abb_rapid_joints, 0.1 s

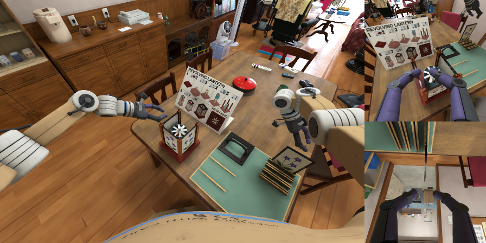R joints 52 31 -4 21 -67 -114 95, 307 -593 967, -60 -47 -65, 62 -79 0, 32, tips 0 -25 146, 0 24 146. L joints 59 15 -61 55 -48 8 128, 539 7 1023, 25 -80 -55, -96 -30 0, 16, tips 0 17 146, 0 -16 147. Torso joints 642. Base. Head -9 51. Camera 93 -14 1506, 62 -10 -78, -16 -99 0
T_ROB_R: MoveAbsJ [51.7,30.7,-3.8,21.3,-67.5,-114.3,95.0], vmax, fine, tool0;
T_ROB_R: g_MoveTo 31.9;
T_ROB_R: Set_thumb [0.0,-24.7,146.4];
T_ROB_R: Set_index [0.0,23.8,146.1];
T_ROB_L: MoveAbsJ [59.4,15.4,-60.8,55.3,-48.3,8.0,128.2], vmax, fine, tool0;
T_ROB_L: g_MoveTo 16.0;
T_ROB_L: Set_thumb [0.0,16.6,146.2];
T_ROB_L: Set_index [0.0,-16.0,146.6];
Set_torso [642.2];
Set_base [0.0,0.0,0.0];
Set_head [-9.0,51.0];

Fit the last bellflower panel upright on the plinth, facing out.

T_ROB_R: MoveAbsJ [51.4,30.6,-9.0,20.8,-61.9,-109.5,91.3], vmax, fine, tool0;
T_ROB_R: g_MoveTo 24.9;
T_ROB_R: Set_thumb [0.0,-18.7,146.4];
T_ROB_R: Set_index [0.0,19.8,147.1];
T_ROB_L: MoveAbsJ [59.5,15.4,-60.7,55.4,-48.3,7.9,128.3], vmax, fine, tool0;
T_ROB_L: g_MoveTo 16.3;
T_ROB_L: Set_thumb [0.0,17.4,145.3];
T_ROB_L: Set_index [0.0,-15.9,146.6];
Set_base [0.0,-0.2,0.0];
Set_head [-9.1,51.1];
